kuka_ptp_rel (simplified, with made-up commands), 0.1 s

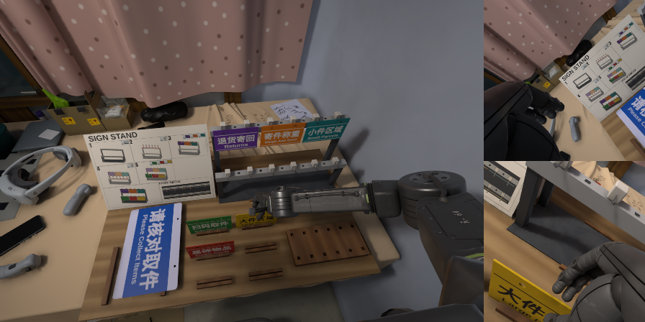R joints 56 39 -103 96 23 -45 94, 465 -112 129, -14 21 -97, 99 0 -14, 20, tips 13 23 104, 20 55 105, 5 56 105, -8 34 55, -18 33 50. L joints 72 135 -45 141 114 -64 16, 266 385 582, 0 0 -100, -100 0 0, 81, tips 13 10 103, 18 -89 104, 3 -90 105, -11 -90 102, -24 -88 86. Torso joints 914. Base. Head -8 50. Camera 128 -10 820, 64 -9 -77, -14 -99 0

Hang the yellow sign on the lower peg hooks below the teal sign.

R: GRIP(19.2)
R: SET_index({index_x 0.0, index_y -1.0, index_z 0.0})
R: SET_middle({middle_x 0.0, middle_y -1.5, middle_z 0.0})
